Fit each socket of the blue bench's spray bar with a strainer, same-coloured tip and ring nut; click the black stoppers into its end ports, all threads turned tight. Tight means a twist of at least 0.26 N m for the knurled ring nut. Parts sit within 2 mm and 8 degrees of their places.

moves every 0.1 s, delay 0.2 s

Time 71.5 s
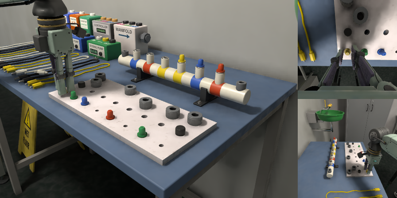C525 R441564415500600500571500430022e354515436

hold
hold
hold
hold
R500494500
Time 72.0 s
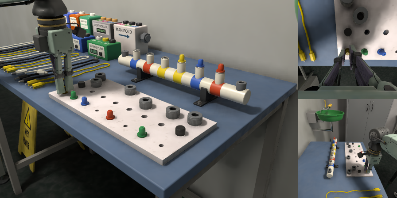C525 R441564415500600500571500430011e354515436

R503488501
R517485505
R533485509
R545485511
R551483513
R553482514e552489510
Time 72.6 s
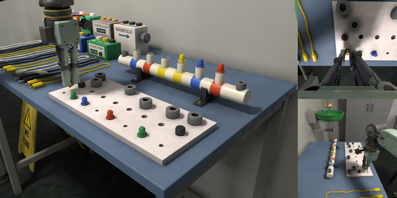C525 R448559416500600500571500430011e361511438

R553483514
R553484514
R554484514
R554485514
R554486514
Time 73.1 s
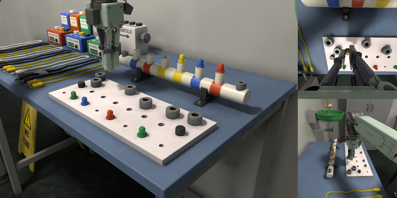C525 R477549423499600499571500430011e393503441

R553489514
R551491514
R540496511
R527499508
R514501505
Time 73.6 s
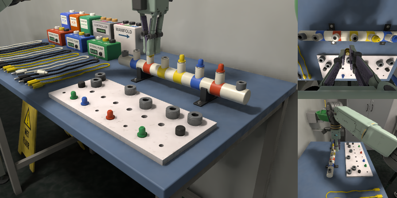C525 R502543429499600499571500430011e414501437

R505501502
hold
R500500500
hold
R500501500
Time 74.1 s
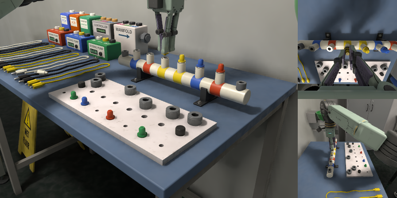C525 R509543431500600500571500430011e421501435

R500503500
R500505500
R500506500
R500506500
R500504500
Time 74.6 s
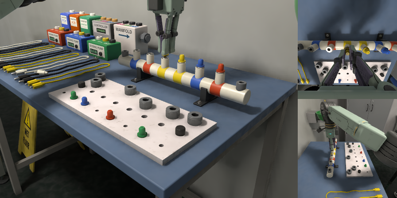C525 R509545431500600500571500430011e421502435

R500502500
hold
hold
R500500500500500500512
hold
hold
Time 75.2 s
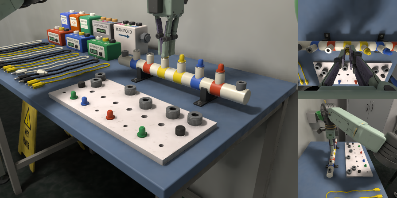C525 R509546431500600500571500430011e421502436

hold
hold
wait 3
R500491500
R499484498
R492484487
